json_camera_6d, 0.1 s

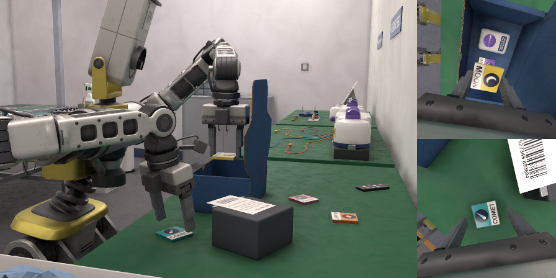R -69 163 916, 15 95 29, 69 11 -71, 82. L 43 34 1138, 0 99 15, 96 5 -29, 55. Base. Camera 332, 0 -99 -15
{"right": {"position": [-0.069, 0.163, 0.916], "rotation": [0.704, -0.307, 0.640, 0.694, 0.107, -0.712], "gripper": 0.082}, "left": {"position": [0.043, 0.034, 1.138], "rotation": [0.295, -0.145, 0.944, 0.955, 0.049, -0.291], "gripper": 0.055}, "base": [0.000, 0.000, 0.000]}

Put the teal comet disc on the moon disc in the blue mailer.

{"right": {"position": [-0.068, 0.162, 0.916], "rotation": [0.704, -0.306, 0.641, 0.694, 0.106, -0.712], "gripper": 0.082}, "left": {"position": [0.040, 0.036, 1.125], "rotation": [0.278, -0.136, 0.951, 0.961, 0.043, -0.274], "gripper": 0.051}, "base": [0.000, 0.000, 0.000]}
